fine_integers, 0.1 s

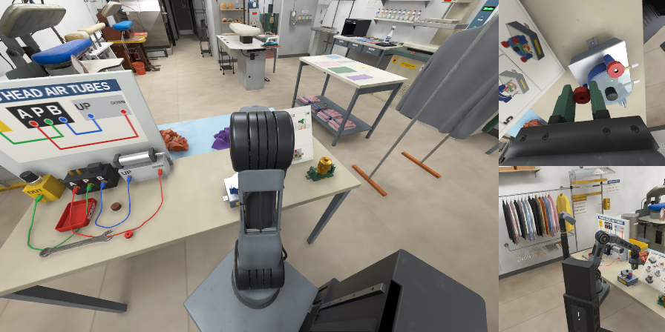R 342 -285 155, 0 -1 -100, -71 70 -1, 26. Base. Head -48 45. Camera -6 106 665, 47 -52 -71, -74 -67 0
34170,-28479,15465,12127,-28963,206,2582,0,0,0,-8389,7896

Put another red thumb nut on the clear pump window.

36588,-26067,15195,14956,-27591,134,1508,0,0,3,-8368,7897
